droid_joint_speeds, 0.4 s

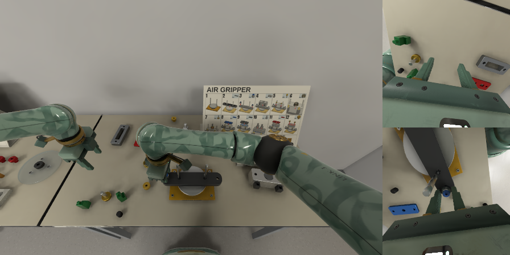R joints 65 -3 -84 87 99 -118 -133, 362 90 88, 0 -1 -100, -98 18 0, 26. L joints 96 67 -115 108 105 -79 -25, 417 361 102, 1 0 -100, 100 0 1, 59. Torso joints 377. Base. Head 0 48. Camera 132 0 592, 67 0 -74, 0 -100 0

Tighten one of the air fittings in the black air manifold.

[0.00, 0.00, 0.00, -0.01, 0.00, 0.00, -0.01, 1.00, 0.00, 0.00, 0.00, 0.00, 0.00, 0.00, 0.00, 0.47, 0.000, 0.000, 0.000, 0.000, 0.00, 0.00]
